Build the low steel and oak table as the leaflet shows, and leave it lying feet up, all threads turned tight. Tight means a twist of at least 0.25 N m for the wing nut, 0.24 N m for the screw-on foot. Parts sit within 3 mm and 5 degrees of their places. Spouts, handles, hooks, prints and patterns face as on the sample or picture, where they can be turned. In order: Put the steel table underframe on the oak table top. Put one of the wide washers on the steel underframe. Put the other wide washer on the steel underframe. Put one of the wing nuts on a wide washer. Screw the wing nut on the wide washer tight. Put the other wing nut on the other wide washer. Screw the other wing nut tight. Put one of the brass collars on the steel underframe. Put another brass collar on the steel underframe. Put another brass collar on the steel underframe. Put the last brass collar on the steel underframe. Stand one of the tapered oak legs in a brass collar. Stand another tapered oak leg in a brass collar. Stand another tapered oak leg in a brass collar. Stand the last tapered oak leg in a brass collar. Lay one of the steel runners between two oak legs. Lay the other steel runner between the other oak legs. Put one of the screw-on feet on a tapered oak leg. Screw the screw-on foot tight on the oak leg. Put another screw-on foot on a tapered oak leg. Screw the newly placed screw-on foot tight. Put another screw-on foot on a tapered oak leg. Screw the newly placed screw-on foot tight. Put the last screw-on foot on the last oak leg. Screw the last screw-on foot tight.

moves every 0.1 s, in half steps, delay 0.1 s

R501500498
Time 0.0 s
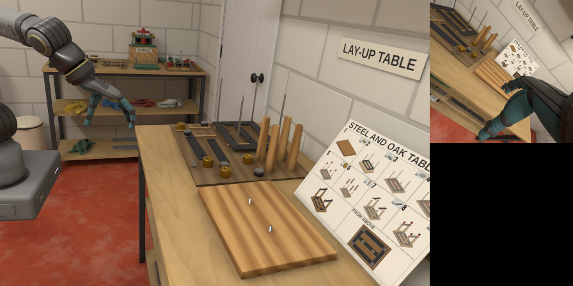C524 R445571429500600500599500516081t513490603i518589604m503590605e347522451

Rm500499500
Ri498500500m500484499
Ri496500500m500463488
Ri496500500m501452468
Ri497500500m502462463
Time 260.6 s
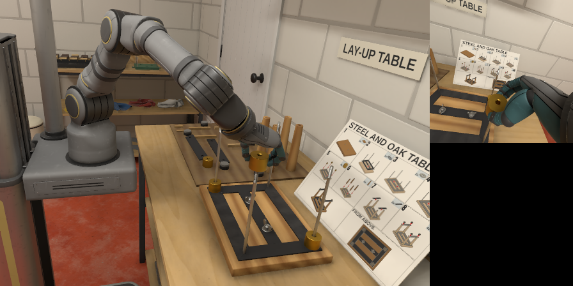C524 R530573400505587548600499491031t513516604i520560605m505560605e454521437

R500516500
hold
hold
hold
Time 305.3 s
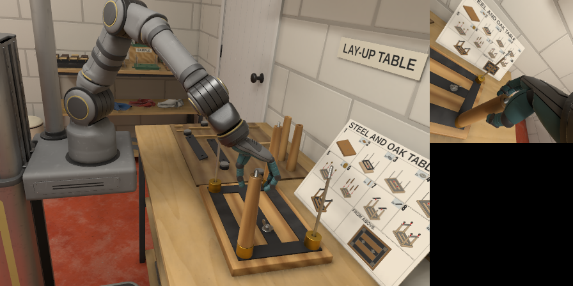C524 R530588400504600498599496490040t513513605i519565605m505565605e451513453

R500482500
R499460502t500499500i501501500m500501500
R496426505
R494406516500498500500
R498412548500494497500i500501500m500501500
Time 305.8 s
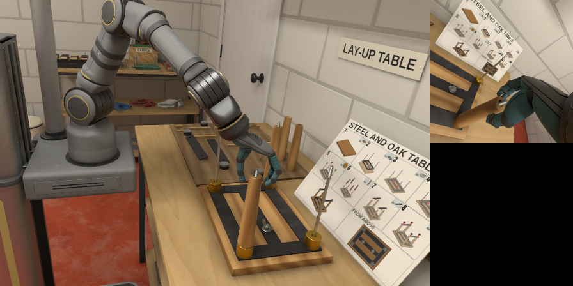C524 R530581401504600498599496490041t513512605i520566605m505566605e448512454

R507430585500492497500
R523458616501488496500
R537476633501486496500
R549488641501484496500
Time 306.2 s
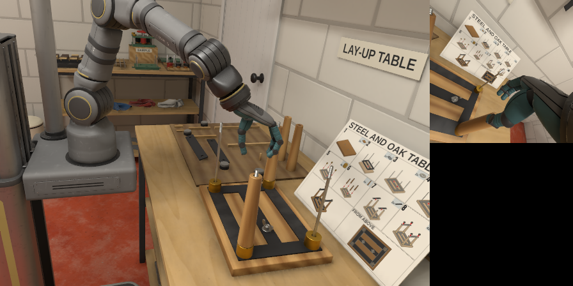C524 R531570413506600498600494495042t513512605i520566605m505567605e440508459

R555494643501484496500
R558496643501484496500
R556496641500486494500
R558498643500486494500
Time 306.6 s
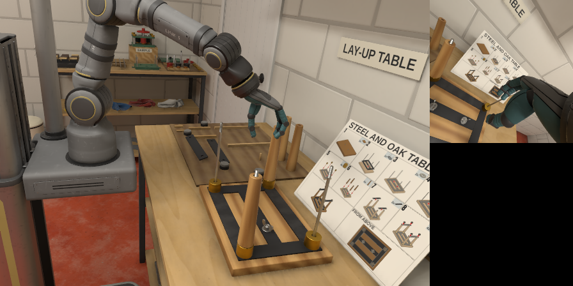C524 R539569435508600499600492503042t513512605i520567605m505567605e439508462

R558498643500486494500
R559500641502484494500
R559500641502484494500
R560502640502484494500
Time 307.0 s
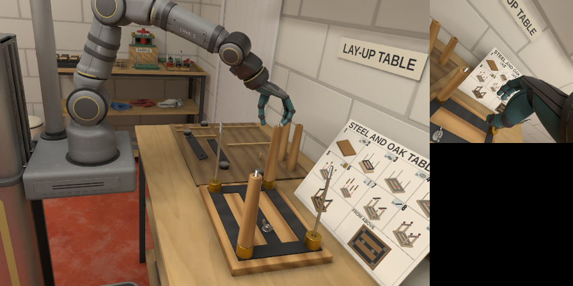C524 R548569458511599500599489511042t513512605i520567605m505567605e443509466

R560502640502484494500
R562504638502484494500
R562506638502484494500
R564510638502482494500
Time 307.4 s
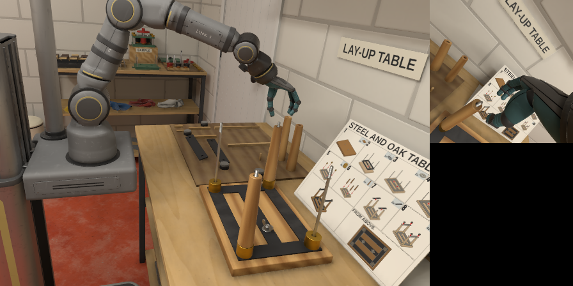C524 R558569480514599502597486519042t513512605i520567605m505567605e451513472

R564514638502482494500
R567520635504480493500
R568528633504478493500
R572540626505476491500
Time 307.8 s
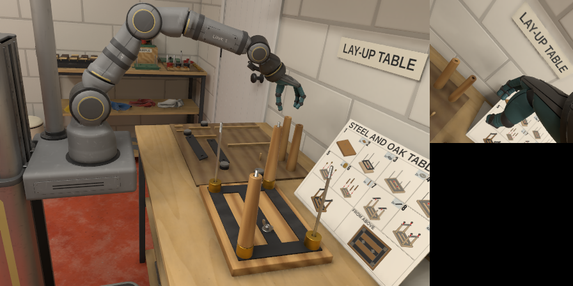C524 R568572501516599504594483529042t513512605i520567605m505567605e461520479

R572552616503472490500
R570566590505472488500
R565574563506472490500
R551570533506476492500
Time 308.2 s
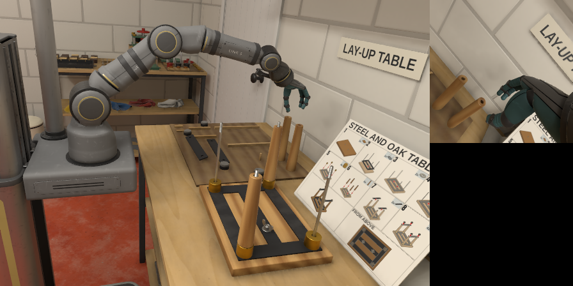C524 R579580519520598508588478542042t513512605i520567605m505567605e473535483

R538556511505482494500
R521534500504488495500
hold
R504506498
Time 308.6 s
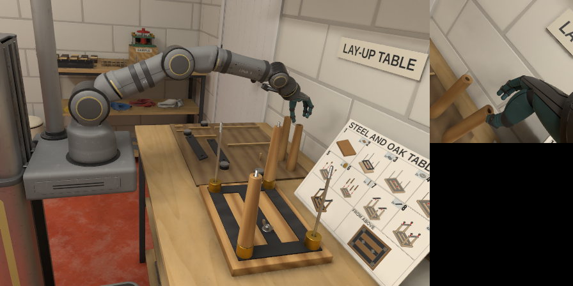C524 R585588522522597513583475550042t513512605i520567605m505567605e479543481

R501502498501500498500
R501500498
hold
hold
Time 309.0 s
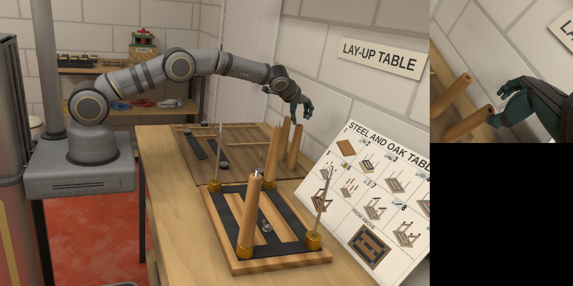C524 R585589522522597514583474550042t513512605i520567605m505567605e479543480

R500512497
R501526496
R501544496
R501552496
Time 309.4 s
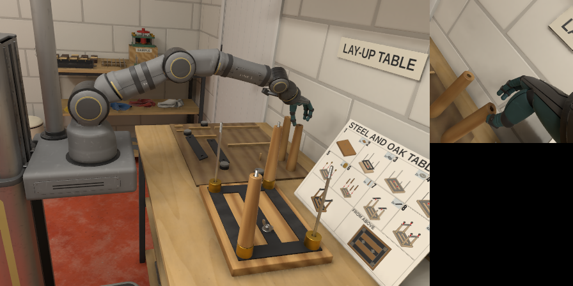C524 R585592522522596514583474550042t513512605i520567605m505567605e480544480

R498550499
R500542500
R498526499
R500514497
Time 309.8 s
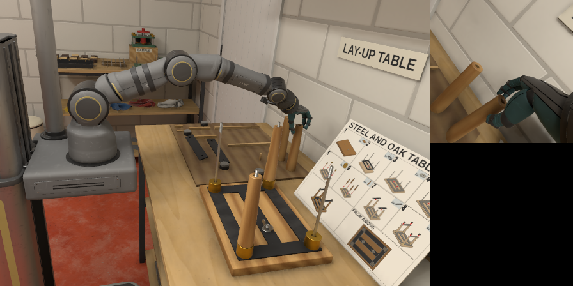C524 R585599522522597514583474550042t513512605i520567605m505567605e480546479

hold
Rt500503500i500497500m500497500
Rt500505500i500495500m500495500
Rt500505500m500495500
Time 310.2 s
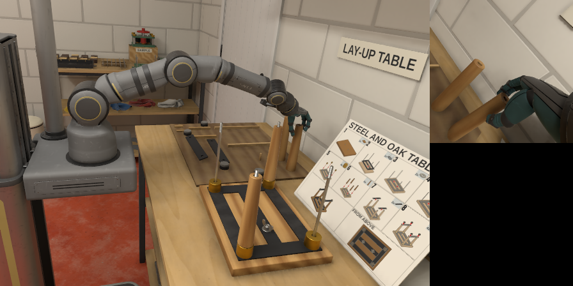C524 R585600522522597514583474550038t513514605i520564605m505564605e481546479

R500498500t500505500i500495500m500495500
Rt500505500i500495500m500495500
Rt500505500i500495500m500495500
Rt500505500i500495500m500495500
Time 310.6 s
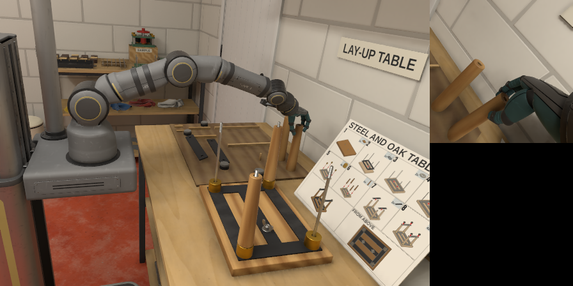C524 R585600522522597514583474550027t513519605i520559605m505558605e481546479

Rt500501500i500495500m500495500
Rt500505499i500498500m500498499
Rt501513497i499495499m500495498
Rt502522493i499492497m500492496
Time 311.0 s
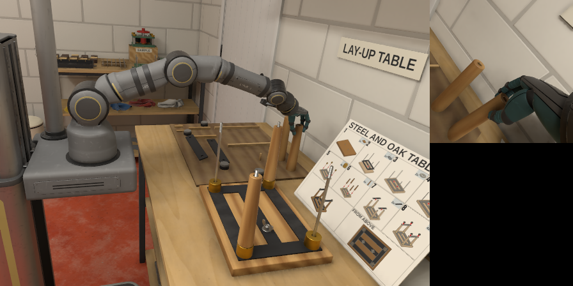C524 R585600522522597514583474550024t513520605i520557606m505556605e481546479

Rt502523492i498490497m499490496
Rt502523493i498489497m499489496
Ri498488497
Rt501518495i499489497m500490497
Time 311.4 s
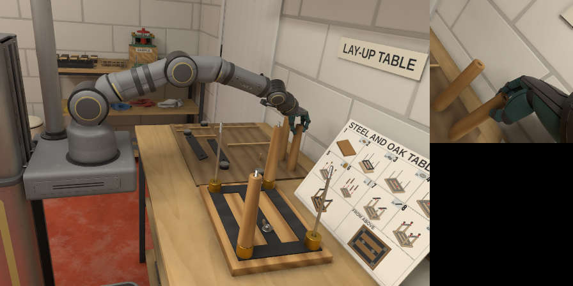C524 R585600522522597514583474550021t513522604i520557606m505556605e481546479

Rt501515496i499491498m500492498
hold
Rm500493497
hold
R500496500
R500484500
R501466498
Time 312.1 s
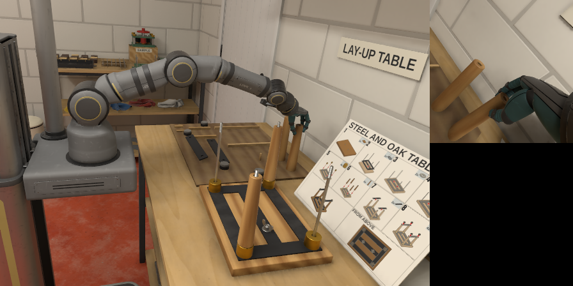C524 R585600522522597514583474550022t513522605i520557606m505556605e480546479

R500444497
R500428494
R495418478500502500500t501517495i499491497m500492497
R492416457t501519494i499490497m500491497
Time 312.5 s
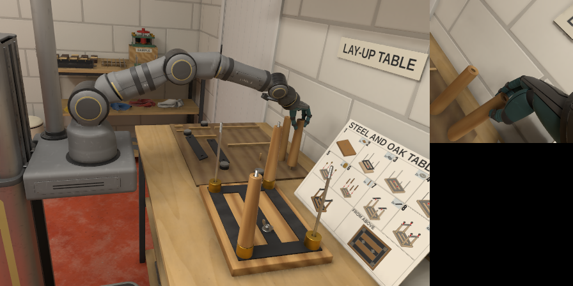C524 R585592521522597514583474550022t513522605i520557606m505556605e479543480

R484412429499506502500t501521493i499489497m500491497
R478410411499510502500t502522492i498489496e462432473
R472408400497512503500m499491496
R467410396497514503500
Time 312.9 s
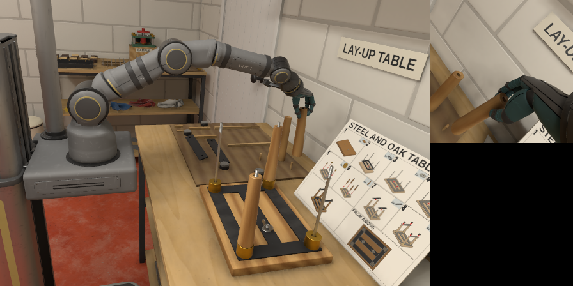C524 R583578511522597512584475547020t513523604i520556605m506555605e474533475

R465410392499514504500
R465410392499514504500
R464410394499514504500
R464410394499514504500
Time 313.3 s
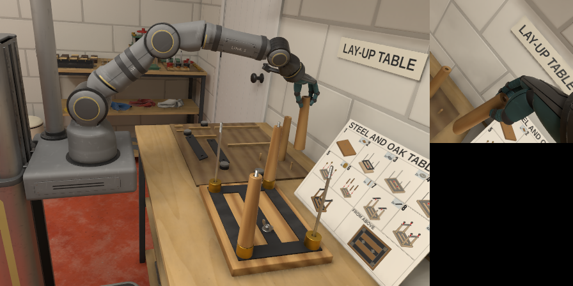C524 R578564495521597510588476541020t513523604i520556605m505554605e467524470

R465412392497514503500
R464412394499514504500
R465412392499516504500
R465412392499516504500
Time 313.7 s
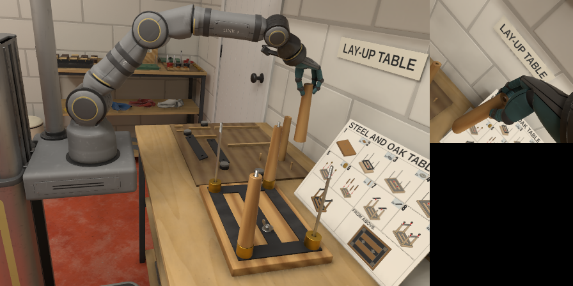C524 R572551478520598508591478534020t513523604i519556605m505554605e462519466

R464412394497516503500
R464416394499516504500
R463424401499518504500
R467436412499518504500
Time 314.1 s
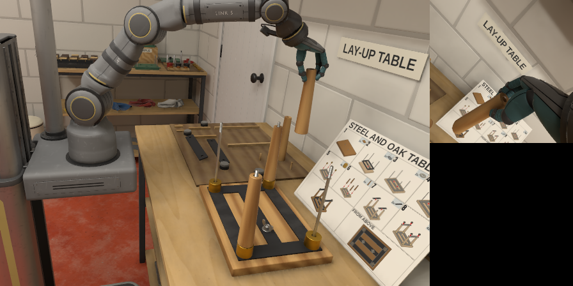C524 R567537461519598505595480526020t513523604i519556605m505554605e460518461

R474464441499516504500
R483488470499512504500
R491502489
R497504497499504502500
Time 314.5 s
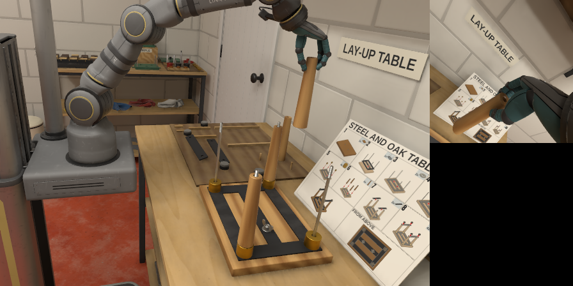C524 R563532452517598504597483518020t513523604i519556605m505554605e459517460

hold
Rt501521493i499488497
hold
hold
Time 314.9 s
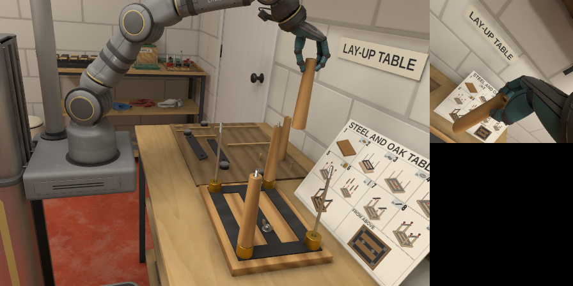C524 R562532452517599503597483517020t513523604i520556605m505554605e458517460

B500496500
B500486500
B500470499
B499456499
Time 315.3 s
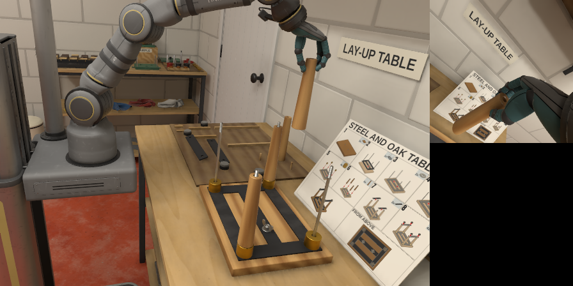C524 R563532450517599502597483517020t512523604i520556605m505554605e460517455

B499446499
B499442499
B500442499
B500449499
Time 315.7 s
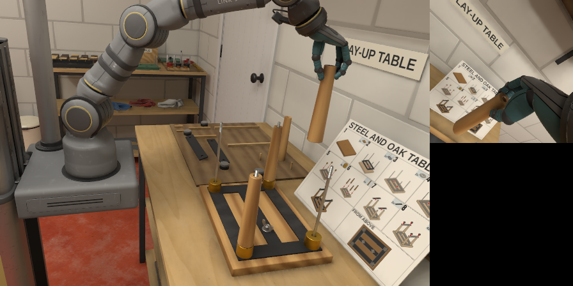C524 R570532426517599503597483517020t512523604i520556605m505554605e466517432

B500459499
B499474500
B500489500
hold
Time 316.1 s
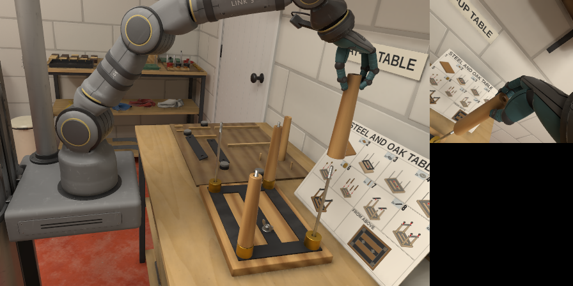C524 R574532410517599503597483517020t512523604i520556605m505554605e469517420

hold
hold
hold
hold
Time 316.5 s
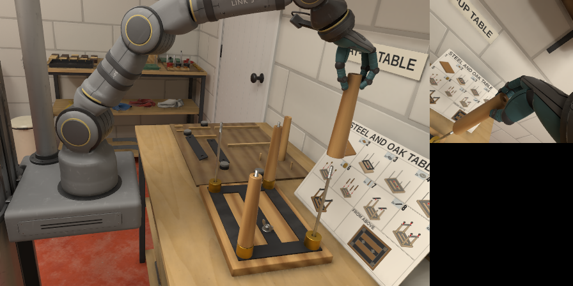C524 R574532412517599503597483517020t512523604i520556605m505554605e469517421

hold
R500510497502500501500
R498522496
R500530494504500501500
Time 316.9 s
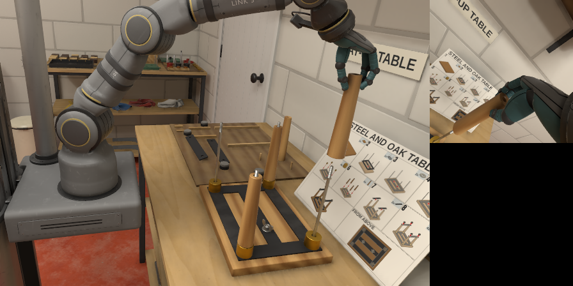C524 R574533411516599503597483517020t512523604i520556605m505554605e469517421

R500530494
R500526494
R500524497
R498520499
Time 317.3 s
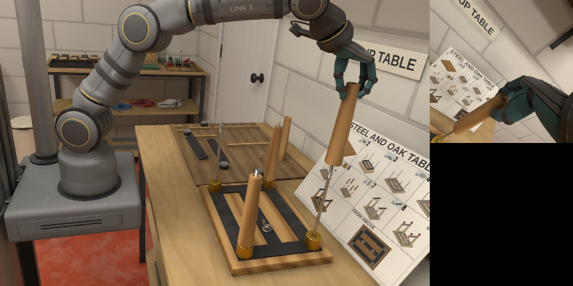C524 R574537411516599505597483516020t512523604i520556605m505554605e468516421

R500518500
R500514500
hold
Rt503521493i498488496m500492497
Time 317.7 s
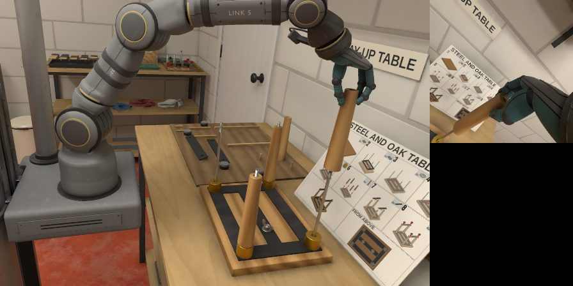C524 R573540411516599505597483516020t512523604i520556605m505554605e467515421

hold
hold
R501514498
R501532498
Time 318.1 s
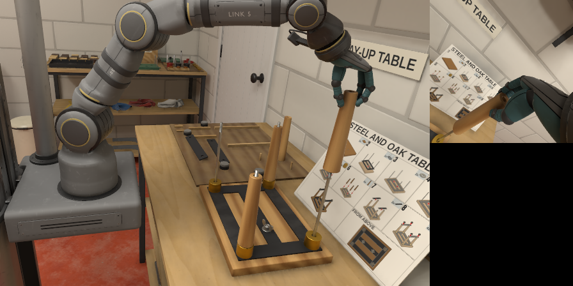C524 R573541411516599505597483516020t513522604i520556605m505554605e467515421

R500558500
R500582500
R500604500
R500620500
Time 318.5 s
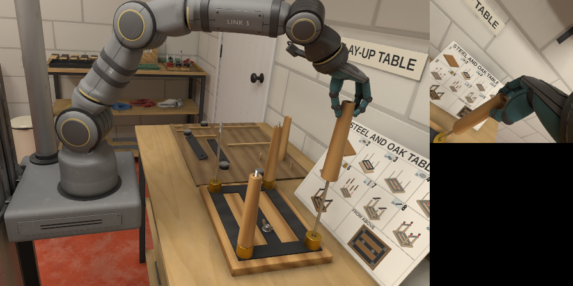C524 R574550411516599505597483516020t513522604i520556605m505554605e465514421

R500630500
R500630500
R498622499
R498608499
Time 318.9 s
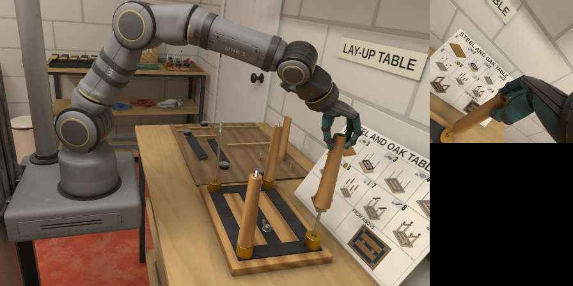C524 R574570411516599505597483516020t513522604i520556605m505554605e467515420

R498586499
R500564500
R500544500
R500532500
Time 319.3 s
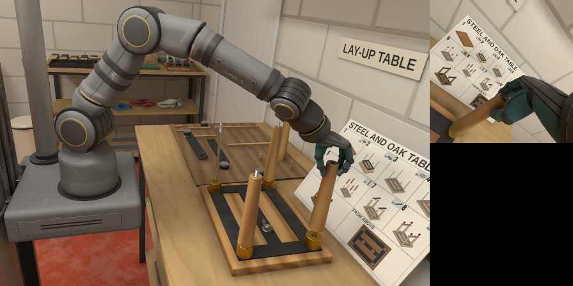C524 R574583411516599505597483516020t513522604i520556605m505554605e469517418

R500522500
R500514500t501516495i499490497m500494498
R500508500t500506499i500497499m500498499
Rt500499500i500501500m500501500
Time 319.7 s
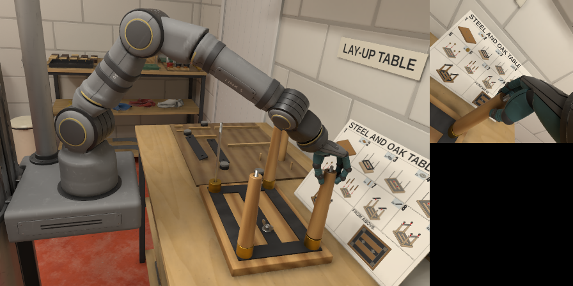C524 R574587411516599505597483516020t513522604i520556605m505554605e470517418

R500502500t500499500m500501500
Rt500499500i500502500m500502500
Rt500498500i500502500m500502500
Rt500494500i500506500m500506500
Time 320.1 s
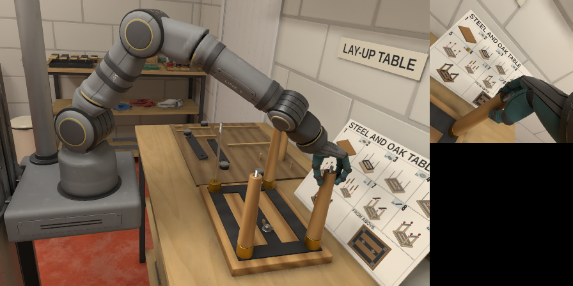C524 R573587411516599505597483516025t513520605i520558605m505557605e470517417

Rt500492500i500507500m500508500
Rt500494500i500505500
Rt500497500
hold
